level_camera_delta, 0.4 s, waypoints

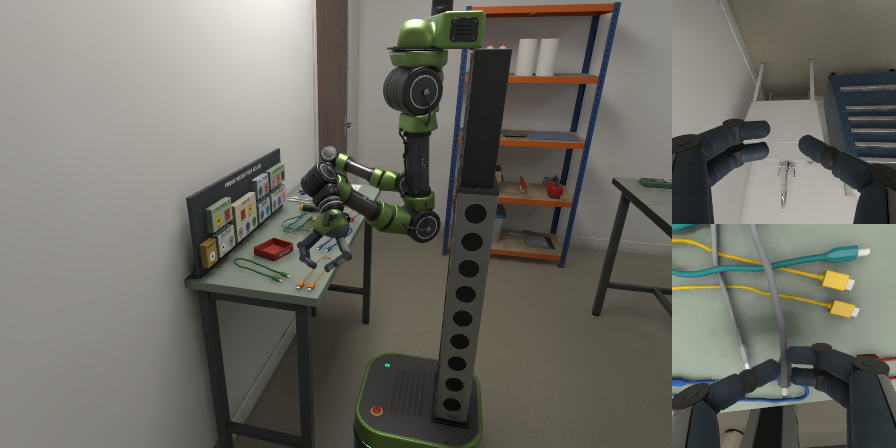R -50 628 1652, 2 100 -4, 36 3 93, 6, tips 0 -12 127, 12 11 130, -12 11 130. L -43 493 930, -28 80 -53, 89 1 -45, 26, tips 0 22 130, 12 -21 131, -12 -21 131. Base. Camera 1544, 0 37 93, 100 0 0

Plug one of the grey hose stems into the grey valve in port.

R496409501525469532494t500510493i500492495m500490494 L500500500500500500501t500500500i500500500m500500500 B500500500
